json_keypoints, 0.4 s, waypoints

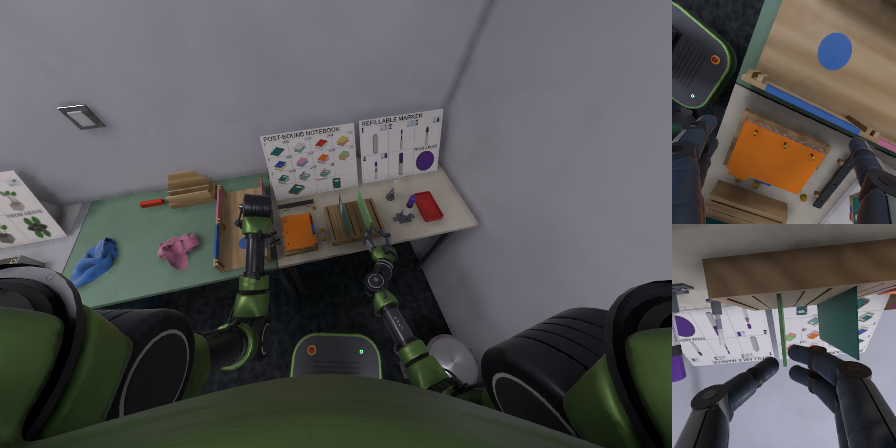R 547 -136 874, 95 25 -17, -26 97 0, 9, tips 0 -14 145, 12 12 146, -12 12 146. L 532 279 901, 0 0 -100, 82 57 0, 126, tips 0 75 145, 12 -74 147, -12 -74 147. Base. Head 2 58. Camera 101 2 1648, 52 1 -85, 3 -100 0
{"right": {"points": [432.4, -166.0, 894.7, 550.5, -149.6, 874.4, 543.1, -121.9, 874.4], "thumb": [0.0, -13.7, 144.9], "index": [11.5, 12.4, 146.3], "middle": [-11.5, 11.8, 146.1]}, "left": {"points": [531.7, 278.7, 1021.0, 591.7, 320.7, 901.1, 472.0, 236.9, 900.8], "thumb": [0.0, 75.2, 145.4], "index": [11.5, -74.1, 146.5], "middle": [-11.5, -74.1, 146.5]}, "base": [0.0, 0.0, 0.000], "head": [0.027, 1.018]}

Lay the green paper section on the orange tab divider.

{"right": {"points": [466.5, -157.6, 889.6, 584.5, -141.3, 869.3, 577.2, -113.6, 869.3], "thumb": [0.0, -13.8, 144.8], "index": [11.5, 12.0, 146.2], "middle": [-11.5, 11.9, 146.1]}, "left": {"points": [531.6, 278.8, 1020.9, 591.7, 320.7, 901.1, 472.0, 237.0, 900.8]}, "base": [-0.1, 0.1, 0.000]}
